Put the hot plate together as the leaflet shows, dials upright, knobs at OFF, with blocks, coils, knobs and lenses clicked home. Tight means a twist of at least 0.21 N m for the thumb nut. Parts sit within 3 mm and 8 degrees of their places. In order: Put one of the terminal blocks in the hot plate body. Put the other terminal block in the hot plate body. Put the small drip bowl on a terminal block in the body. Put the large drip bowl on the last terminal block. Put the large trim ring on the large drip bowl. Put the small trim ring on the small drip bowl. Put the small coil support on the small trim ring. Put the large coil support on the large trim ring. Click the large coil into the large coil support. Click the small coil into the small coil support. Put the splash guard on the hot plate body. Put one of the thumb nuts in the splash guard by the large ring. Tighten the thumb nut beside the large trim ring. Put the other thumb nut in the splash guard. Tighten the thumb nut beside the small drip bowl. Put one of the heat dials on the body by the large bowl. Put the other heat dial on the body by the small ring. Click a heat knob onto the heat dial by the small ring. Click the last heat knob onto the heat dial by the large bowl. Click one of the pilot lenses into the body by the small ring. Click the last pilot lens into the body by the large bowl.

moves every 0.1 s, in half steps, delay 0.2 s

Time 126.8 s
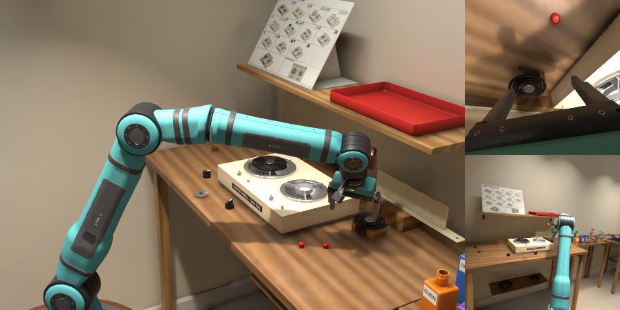C522 R584685603516592535411498546110

R537516511499520496500
hold
R504504502
hold
hold
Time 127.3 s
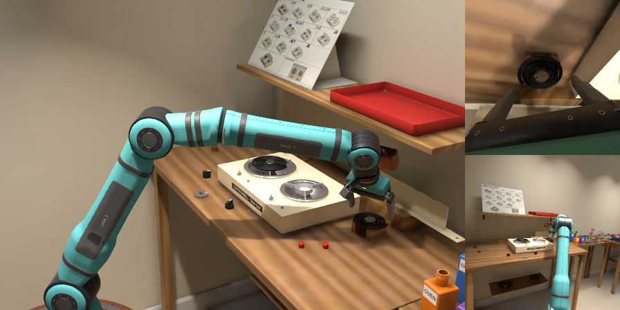C522 R595687607524592530422500563110

hold
R497502500500506500500
R496506501500512500500
R496516501500514500500
R496522501500512500500
R497528500
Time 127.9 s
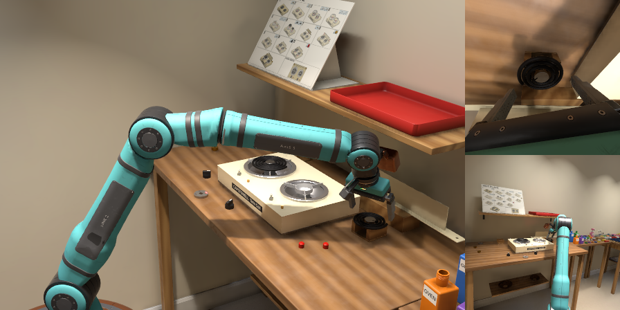C522 R596688607525592529424500565110

R497528500
R497520500
R497510500
hold
R497498500501500499460
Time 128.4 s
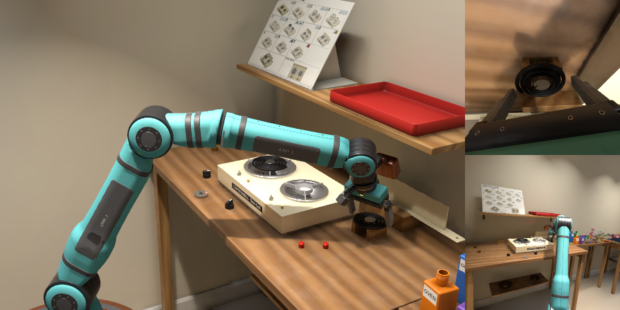C522 R595693607526592528427500568110

R497496500501500499460
R497496500500500500460
R497496500500500500490
R497496500500500500490
R497496500500500500490
hold
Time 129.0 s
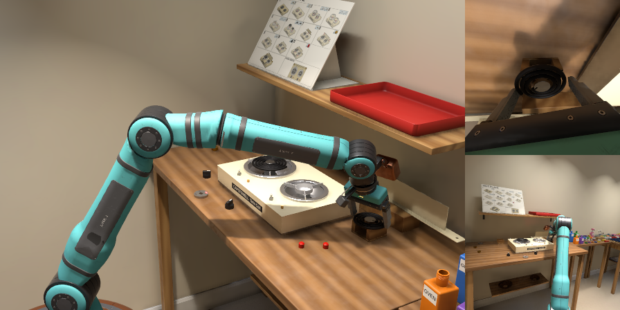C522 R595694607526592528427500568099

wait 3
R497472500
R496448501
R486430502
R467424506501502499500
R433434514501504499500
R399442524
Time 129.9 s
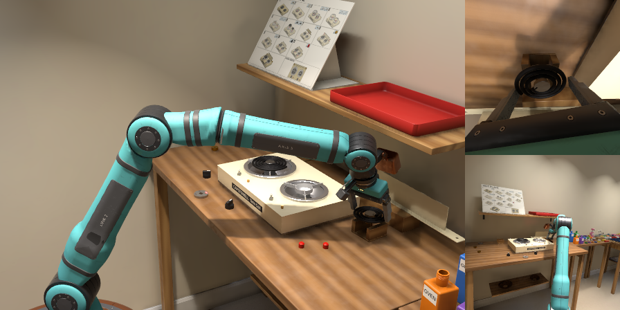C522 R595687607526592528427500569099

R373450532501506499500
R361456540501506499500
R360460545501506499500
R364464554503506500500
R372462565501506501500
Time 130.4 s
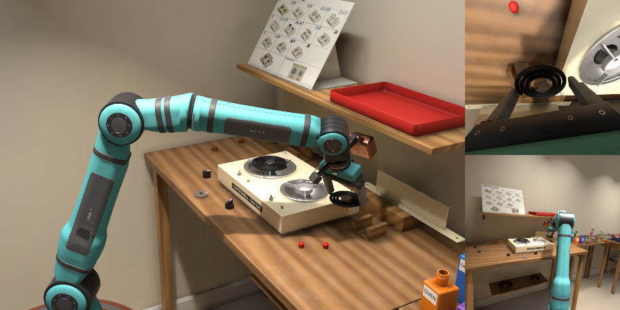C522 R575678612528592528430500571099

R382462575
R405470591500504500500
R428480603497504500500
R463496605
R490510597
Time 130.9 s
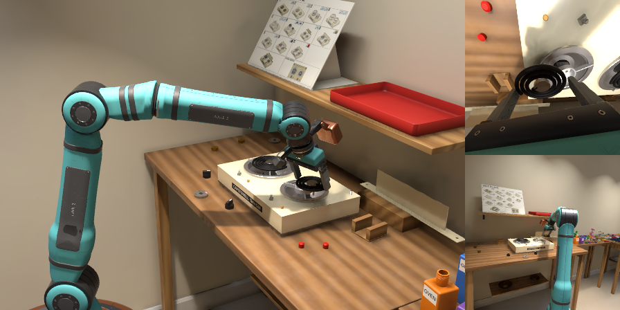C522 R553672626529592528432500573099

R505524569499500501500
R506532541
R502524518
R497512506
hold
